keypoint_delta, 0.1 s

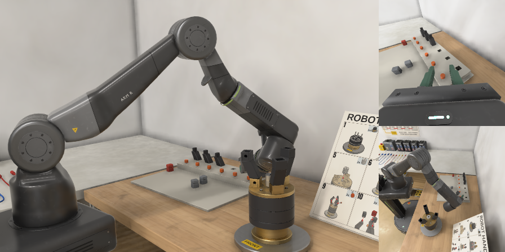R 173 395 1283, -19 42 89, 98 0 21, 37. Base. Camera 466, -1 19 98, 100 4 0

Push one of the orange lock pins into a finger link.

R500506498514500503487500498 B500500500
